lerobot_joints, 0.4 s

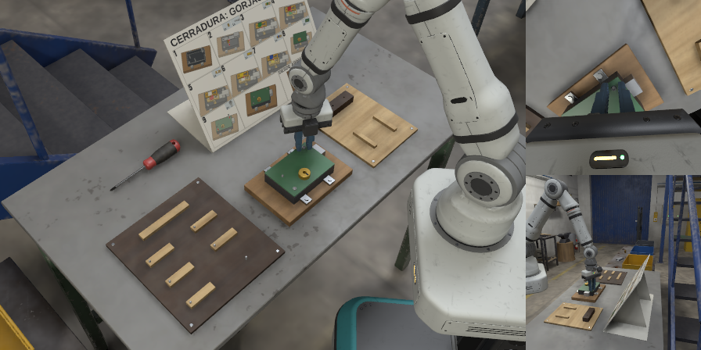R joints 34 32 126 0 21 -141, 406 -230 55, 0 0 -100, -95 -31 0, 15. Torso joints 589. Base. Camera 415 720 1124, 6 -62 -78, -100 -9 0
{"j1.pos": 33.6, "j2.pos": 32.1, "j3.pos": 126.4, "j4.pos": -0.2, "j5.pos": 21.4, "j6.pos": -141.5, "grip.pos": 13, "t1.pos": 588.9, "forward.pos": 0.0, "left.pos": 0.0, "turn_left.pos": 0.0}

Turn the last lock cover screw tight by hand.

{"j1.pos": 33.5, "j2.pos": 32.1, "j3.pos": 126.4, "j4.pos": -0.3, "j5.pos": 21.5, "j6.pos": -142.5, "grip.pos": 0, "t1.pos": 588.9, "forward.pos": 0.0, "left.pos": 0.0, "turn_left.pos": 0.0}
